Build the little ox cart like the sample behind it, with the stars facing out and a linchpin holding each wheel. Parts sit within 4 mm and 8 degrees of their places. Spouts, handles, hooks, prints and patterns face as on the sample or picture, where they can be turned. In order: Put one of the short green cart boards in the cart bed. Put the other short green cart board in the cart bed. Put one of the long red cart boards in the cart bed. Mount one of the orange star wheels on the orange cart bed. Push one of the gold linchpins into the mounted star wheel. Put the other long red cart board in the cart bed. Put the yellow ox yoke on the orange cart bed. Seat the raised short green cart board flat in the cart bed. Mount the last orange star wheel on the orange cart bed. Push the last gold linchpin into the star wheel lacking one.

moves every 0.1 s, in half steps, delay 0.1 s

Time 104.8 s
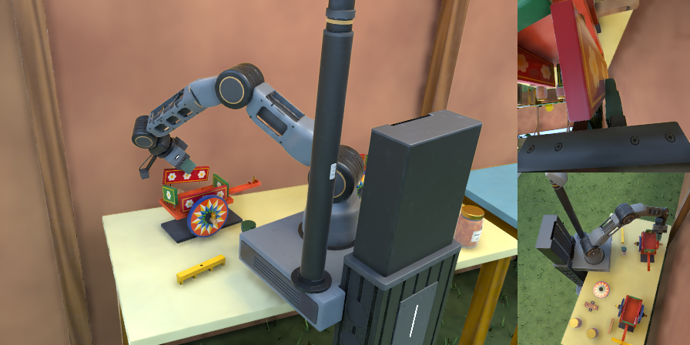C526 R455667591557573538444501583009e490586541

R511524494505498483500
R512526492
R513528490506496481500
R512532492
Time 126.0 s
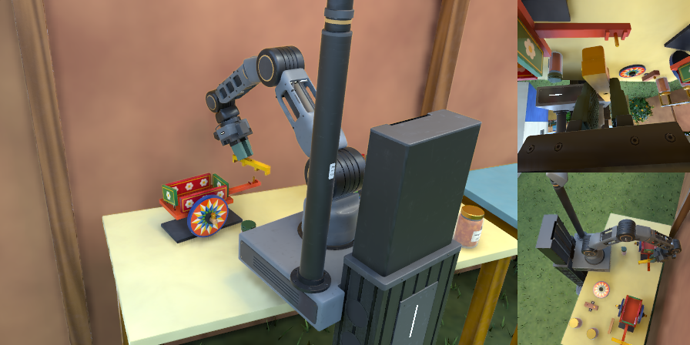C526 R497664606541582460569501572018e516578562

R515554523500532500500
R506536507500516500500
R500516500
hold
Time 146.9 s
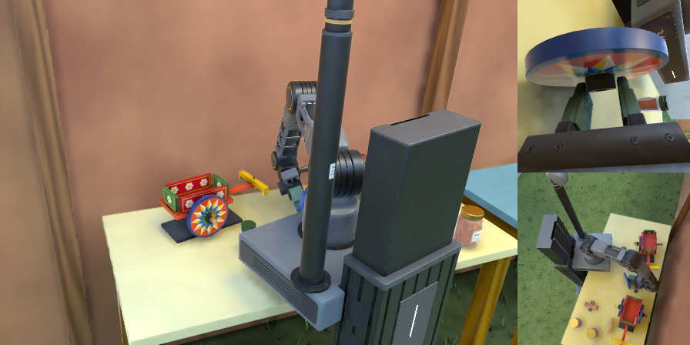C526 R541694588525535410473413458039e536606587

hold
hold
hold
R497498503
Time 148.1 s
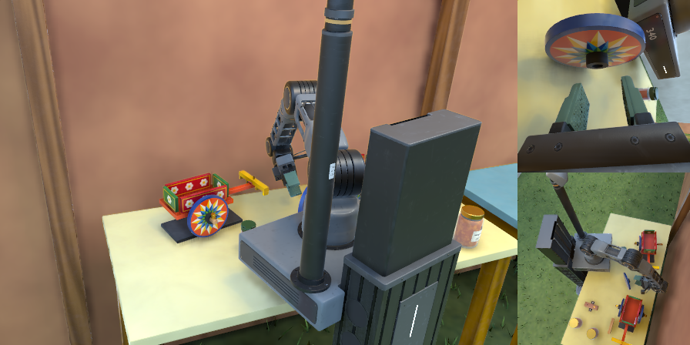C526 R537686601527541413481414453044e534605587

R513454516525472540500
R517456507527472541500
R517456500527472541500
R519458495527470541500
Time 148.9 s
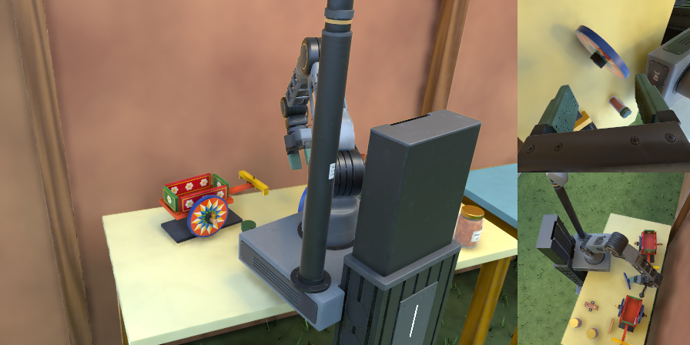C526 R543668603517584449551448431074e543570565

R512504475527472541500
R505520476526472538500
R500530483525474536500
R498528488518480526500
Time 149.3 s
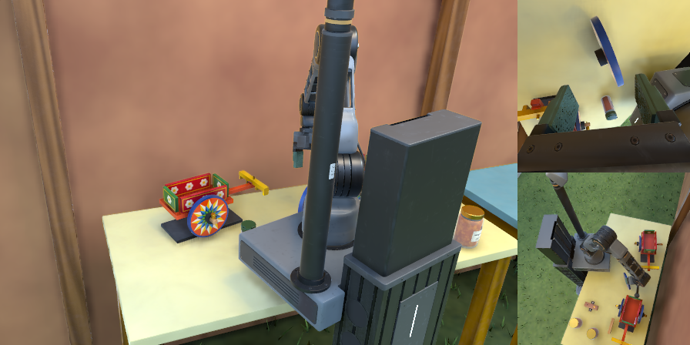C526 R546668597498595470576482438074e548561553

R496520494510488517500
R496510499505494509500
hold
hold
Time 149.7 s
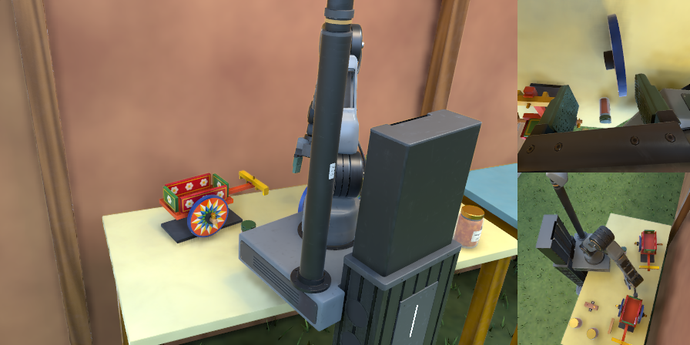C526 R545673596486597478584500445074e550560551

hold
R506502496499500502500
R512506492497500503460
R520508488494500504500
R522510487494502504500
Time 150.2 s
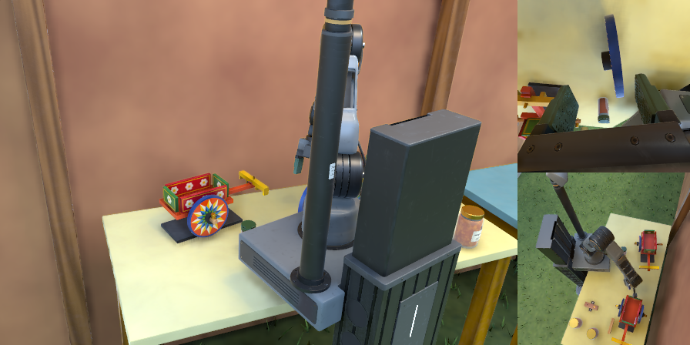C526 R546674595485596477584500445074e551561552

R516516487
R508520490497500501500
R500518494
R500516496500500500460
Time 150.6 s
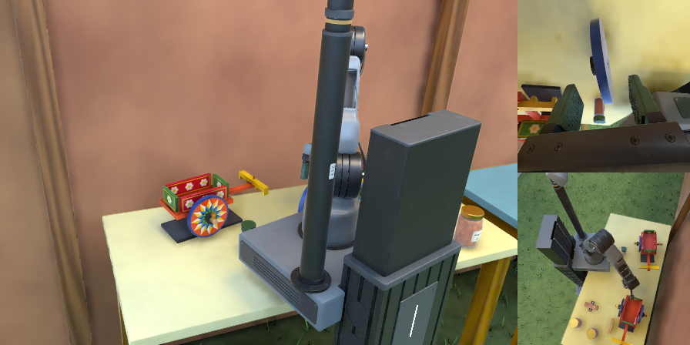C526 R550677592483595474583500445055e553562554

R499510497501500498460
R498506499500500500463
hold
hold
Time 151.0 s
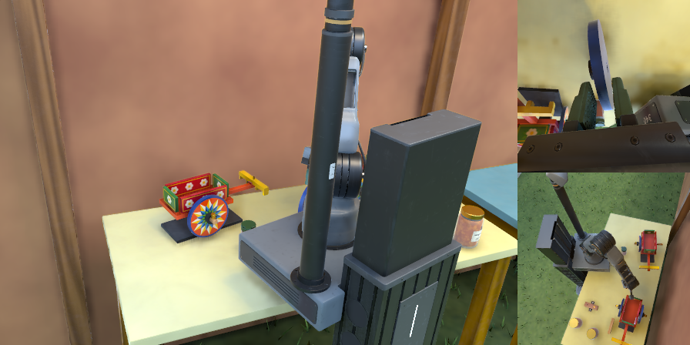C526 R549679591483595474583500445019e553563555

hold
R500492500
R499478502
R495452513503496499500
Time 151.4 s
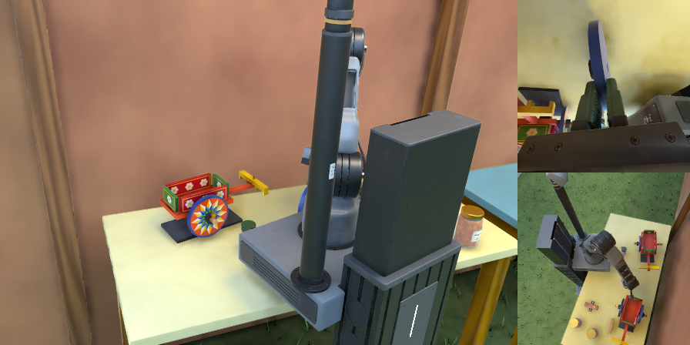C526 R549679592483595474583500445011e553563555

R490426526503494499500
R475410542504490500500
R457408554506486500500
R438416559505488498500
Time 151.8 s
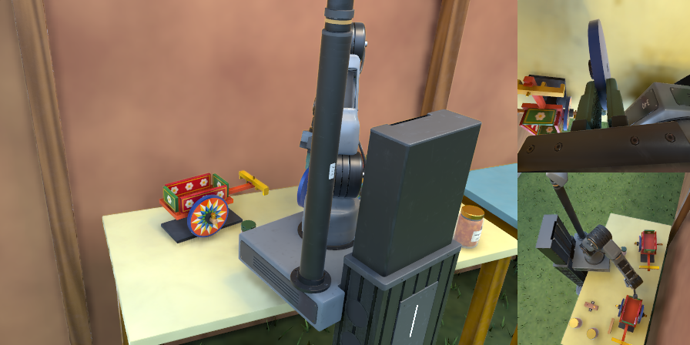C526 R547665597484596476586501449011e551558548

R424426560507494494500
R411436557507500492500
R401446549506506491500
R393458541505508493500
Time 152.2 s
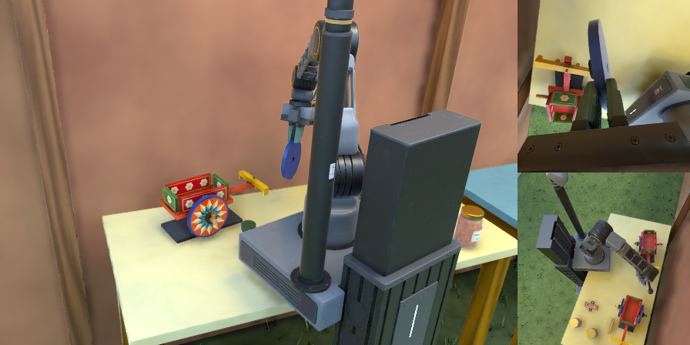C526 R531648610490597480588499453011e545558547

R385468534507510494500
R381476524507510494500
R378484514509508495500
R377492505508508497500
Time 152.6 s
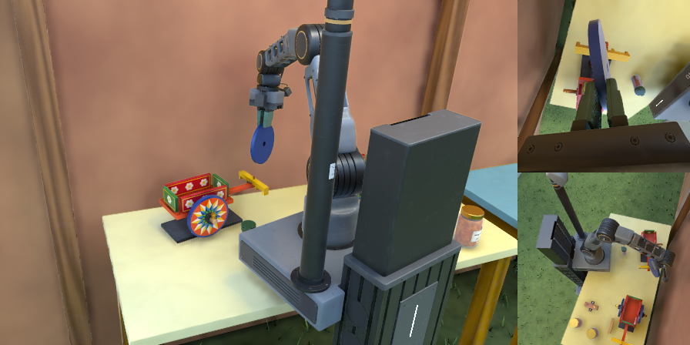C526 R506640618495599484585496447011e536561551

R377500496507508498500
R378510488507508498500
R379520480507508498500
R382530472508510501500
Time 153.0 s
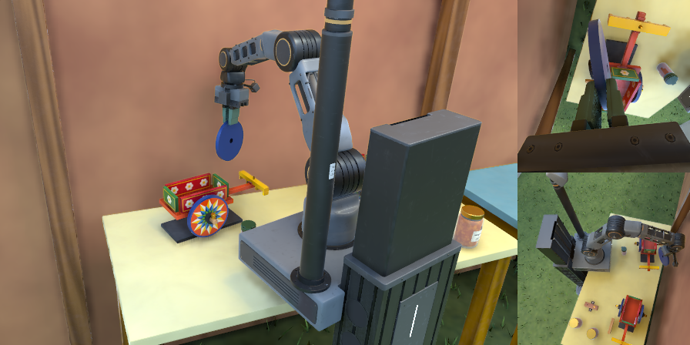C526 R480640618497599490582496442011e524566553

R388542468508512501500
R398558464506514500500
R409572464504516500500
R425588466504522500500
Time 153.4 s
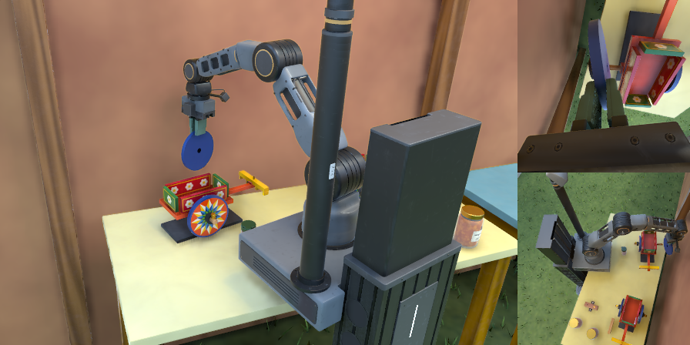C526 R455648611498600496576499435011e511573554

R443600469504526500500
R467602476503526499500
R485592483501526498500
R497564490500518500500
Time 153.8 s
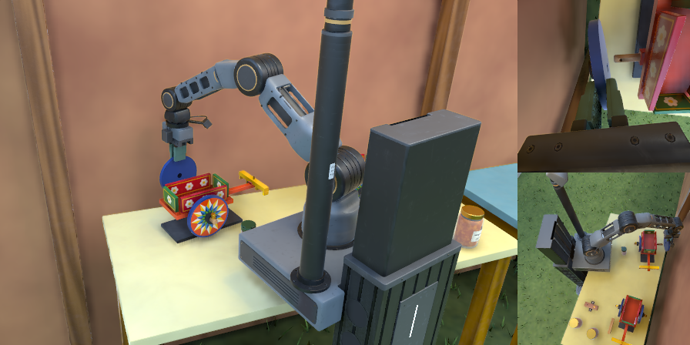C526 R442668604499600499564500423011e501583554

R503532493500510500500
R506510496
R503502499
hold
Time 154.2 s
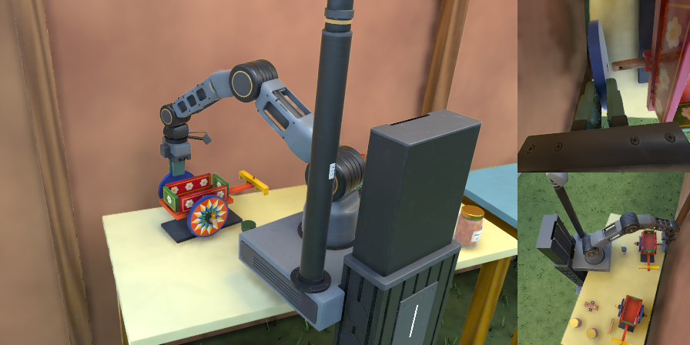C526 R442678602499600500556500417011e499586555

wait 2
R499498497501498498500
R498498495
R501498492
R506498491
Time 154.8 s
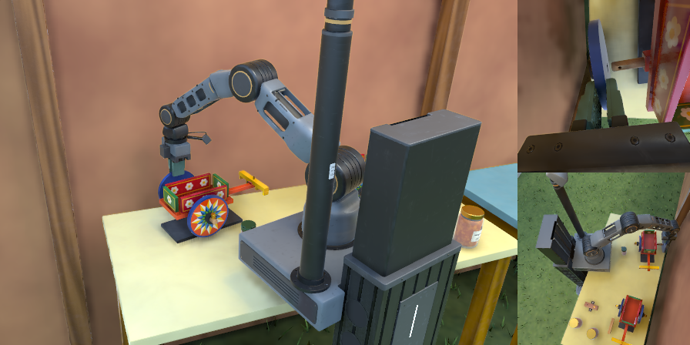C526 R442678602500600500557500418011e499586555

R507498492
R506500491
R506498491
R506498490
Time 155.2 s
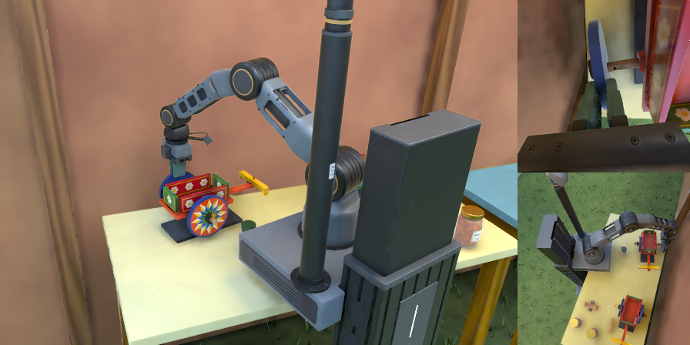C526 R443677600500600500557500418011e499584554

R506498491
R506500491
R507500492
R507498492
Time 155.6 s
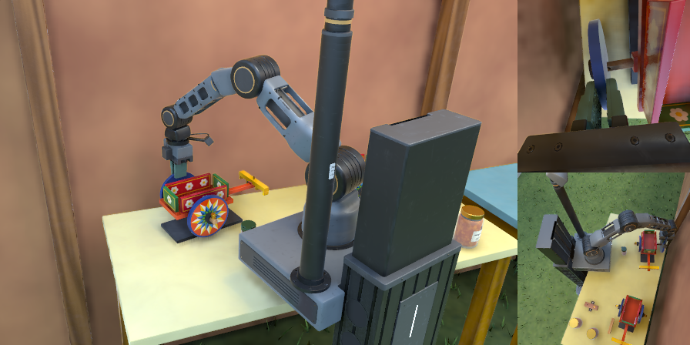C526 R444677598500600500557500418011e500583553

R506498491
R506500491
R506500491
R506500491
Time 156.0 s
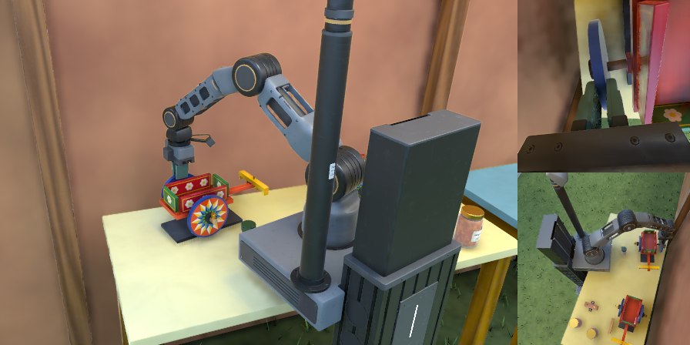C526 R446677596500600500557500418011e501581552

R506498491
R507498492
R507498492
R506500491
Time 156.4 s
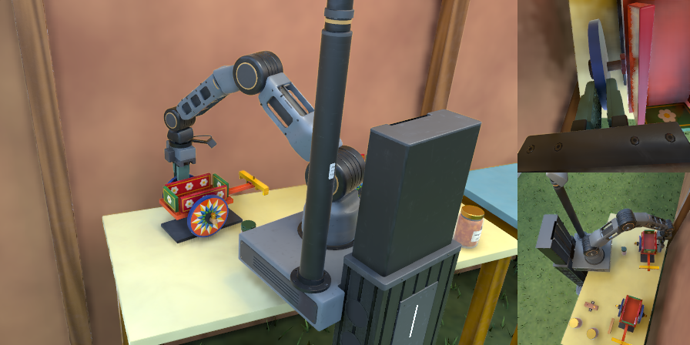C526 R447677594500600500557500418011e502580551

R506500491
R506498491
R506498491
R507498492
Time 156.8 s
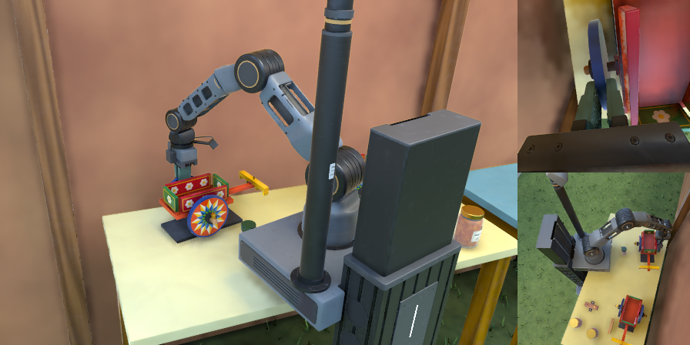C526 R448677593500600500557500418011e502578550

R507500492
R505500493
hold
hold
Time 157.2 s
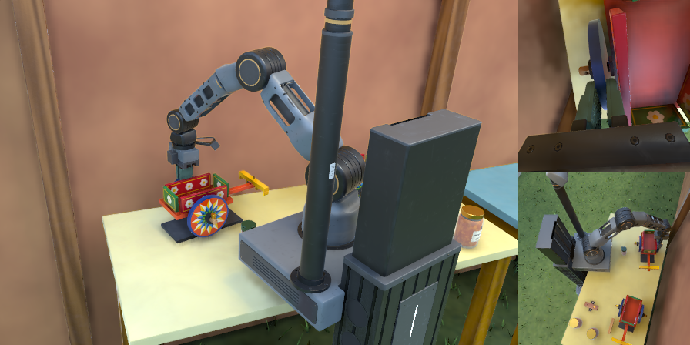C526 R449677591500600500557500418011e503577549

hold
R500498500500500500510
R500498500500500500503
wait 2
R500500500
hold
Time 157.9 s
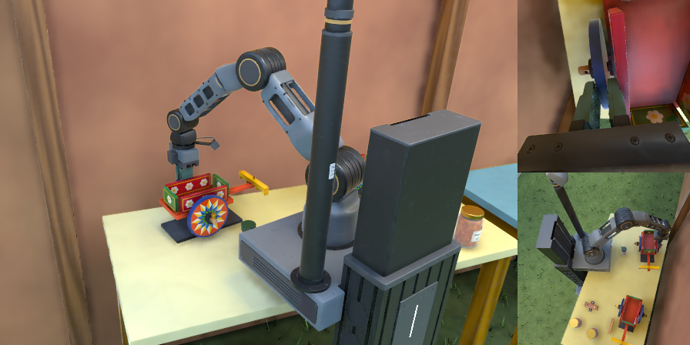C526 R449677591500600500557500418014e503577549

hold
hold
hold
R500496500
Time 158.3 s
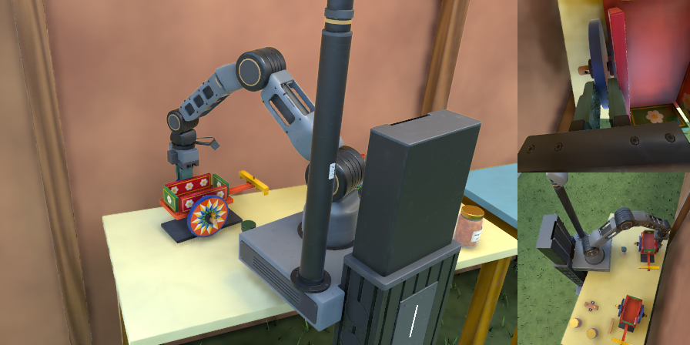C526 R449677591500600500557500418014e503577549

R500492500
R500484500
R502478501
R512474498500496500500
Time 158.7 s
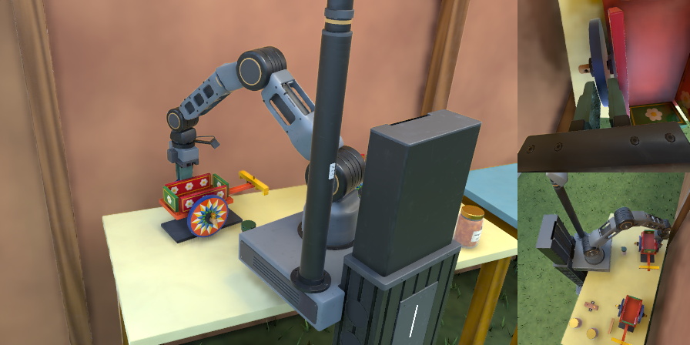C526 R449675591500600500557500418014e504576549

R525472497498492499515
R554472494497486501500
R585476491495478502500
R606484488495474502500
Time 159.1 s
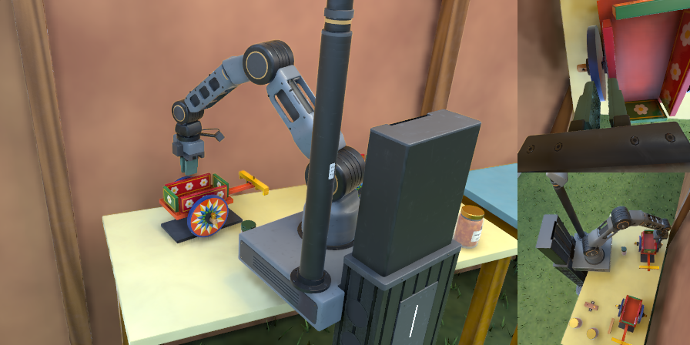C526 R455670590500600499562499422014e509571546

R617496486496474500500
R622502486494474500500
R624504487494474500500
R624508487496474500500
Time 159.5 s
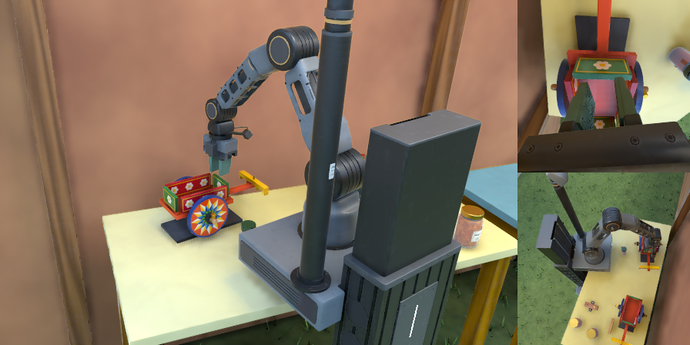C526 R480668587499600495576498435029e523561543

R624510485496474500500
R624510487494476500500
R624512487494476498500
R624512487496474499500
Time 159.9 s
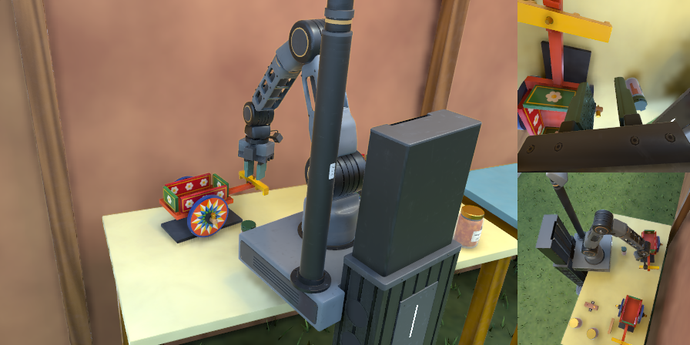C526 R507670583499600490587497451029e535556539

R624512487496474500500
R626514487496476500500
R626516487494476498500
R624518485494476498500
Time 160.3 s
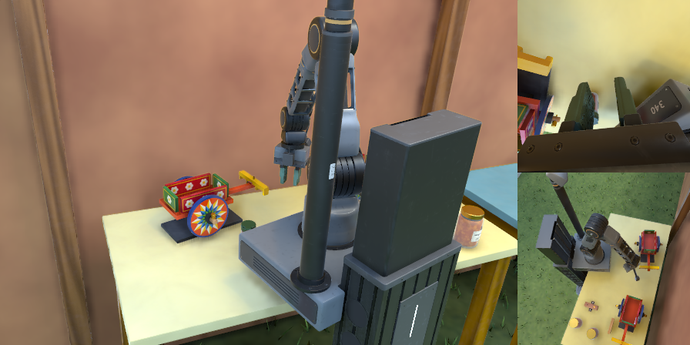C526 R533672580499599487595497468029e544555537

R624518487494474500500
R626518487494474500500
R626518487496476499500
R626520487496476499500
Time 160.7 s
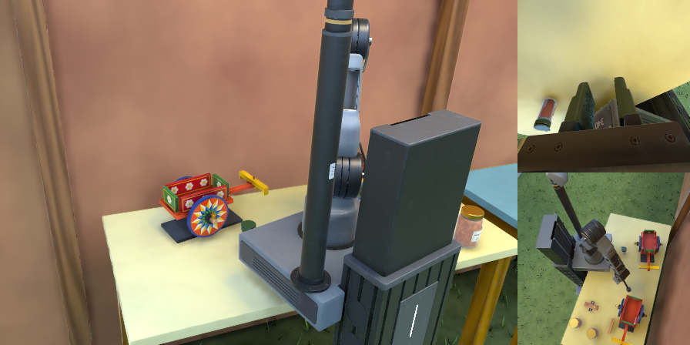C526 R560676577501599483599497486029e553555540

R624522487494474498500
R624524487494474498500
R626524487494474498500
R626526487494474500500
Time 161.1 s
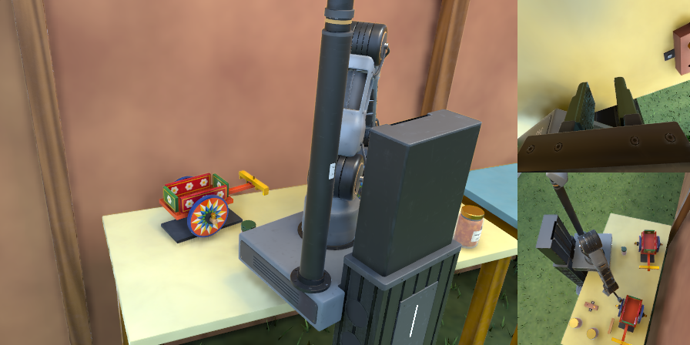C526 R586681573503598480600498505029e565559545

R624530487494474500500
R617536486494474500500
R606538488494474498500
R578534492496478499500
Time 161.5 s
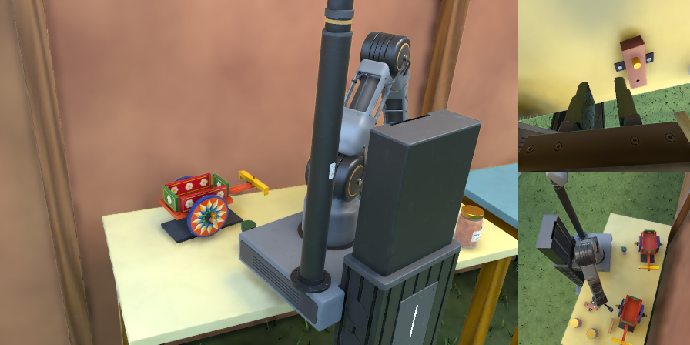C526 R612687570506597477597500524029e580566549

R549528496496484499500
R524516499
hold
hold
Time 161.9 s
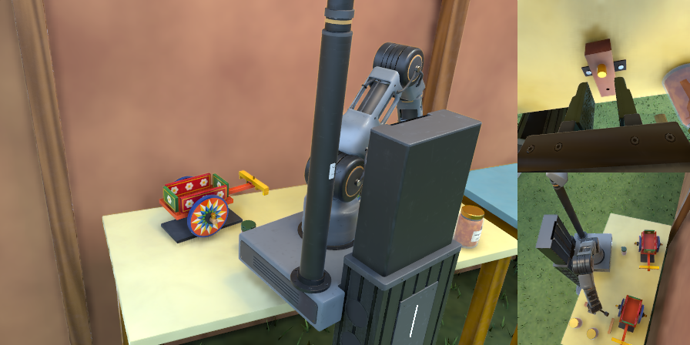C526 R623693569509597476593500535029e588572551

hold
R499508502
R497518501502500501500
R497524501
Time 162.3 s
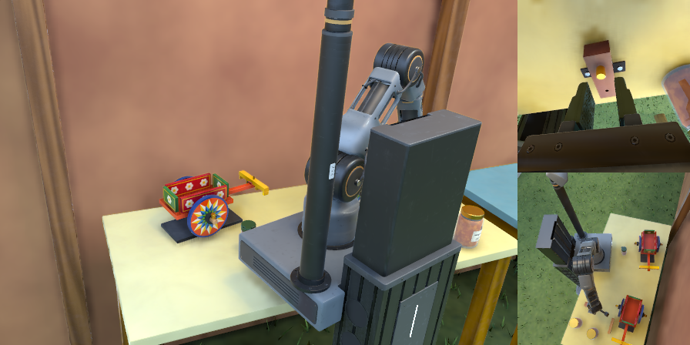C526 R623694569509597476594500535029e588572551

R498528499502500501500
R499524502
R500518500500500500471
R500510500
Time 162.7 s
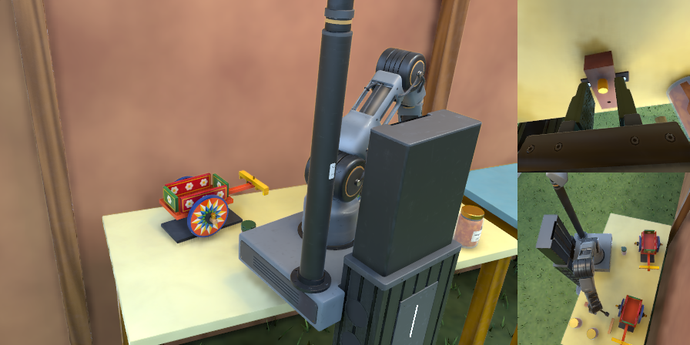C526 R623699569509597477594500535029e590575554

R500506500
hold
hold
hold
